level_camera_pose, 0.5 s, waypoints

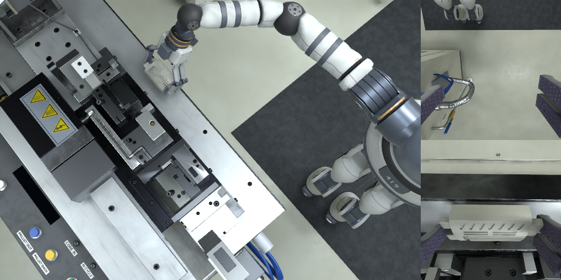R -163 1177 478, -44 82 -37, 65 0 -76, 114. L 443 987 -165, 0 100 0, 64 0 -77, 120. Camera 1206, -1 97 23, 100 1 0
R459794370456582463565500424114 L611747209500600500564500423120

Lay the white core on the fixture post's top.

R469755352455581463564500423090
